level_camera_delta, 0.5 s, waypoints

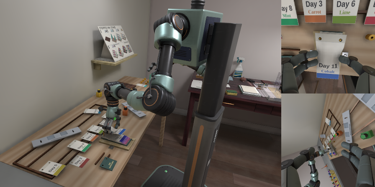R 95 364 1208, -76 50 -42, 48 86 15, 67, tips 0 -43 142, 12 41 143, -12 41 143. L -117 561 805, 1 99 -11, 37 10 92, 47, tips 0 34 132, 12 -31 131, -12 -31 130. Base. Camera 615, 2 39 92, 100 -5 0

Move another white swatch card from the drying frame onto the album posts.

R500500500500500500499t500500500i500500499m500500500 L501500500501499494497t500499500i500501500m500501500 B500500500
